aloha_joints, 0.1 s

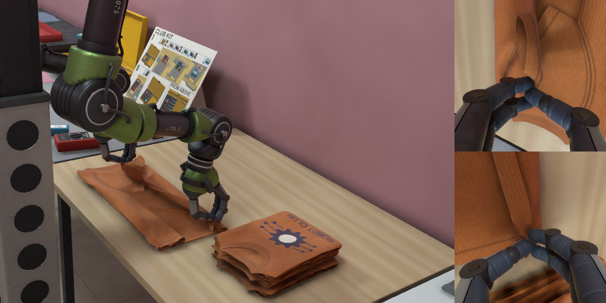R joints -10 -24 99 3 -92 9, 302 -187 42, 39 0 -92, 92 1 39, 0, tips 0 -5 142, 12 6 144, -12 7 145. L joints -23 -33 107 7 -90 22, 240 163 64, 40 0 -92, -92 -1 -40, 0, tips 0 2 140, 12 -5 144, -12 -1 142. Torso joints 798. Base. Camera -462 -1243 770, 55 74 -39, 81 -58 6
[-0.399, -0.573, 1.875, 0.114, -1.569, 0.390, 0.00, 0.000, 0.002, 0.140, 0.012, -0.005, 0.144, -0.012, -0.001, 0.142, -0.171, -0.416, 1.721, 0.047, -1.603, 0.162, 0.00, 0.000, -0.005, 0.142, 0.012, 0.006, 0.144, -0.012, 0.007, 0.145, 0.798, 0.000, 0.000, 0.000]

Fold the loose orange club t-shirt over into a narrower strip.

[-0.406, -0.574, 1.862, 0.117, -1.554, 0.394, 0.00, 0.000, -0.017, 0.128, 0.012, 0.014, 0.134, -0.012, 0.012, 0.135, -0.170, -0.418, 1.718, 0.047, -1.598, 0.161, 0.00, 0.000, 0.018, 0.128, 0.012, -0.014, 0.133, -0.012, -0.012, 0.134, 0.798, 0.000, 0.000, 0.000]
